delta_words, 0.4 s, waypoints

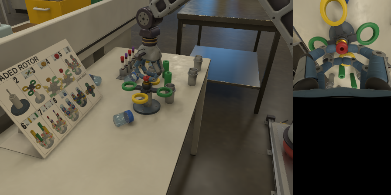R 10 468 917, -1 100 1, -85 -1 53, 20, tips 18 -18 131, 18 18 130, -18 6 130, -18 -6 130. Base. Camera 601, 0 52 85, 100 0 0

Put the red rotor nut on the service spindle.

R right 7 near 13 cw 52 close 15t500509496i500487493m500487492r500513492 B500500500
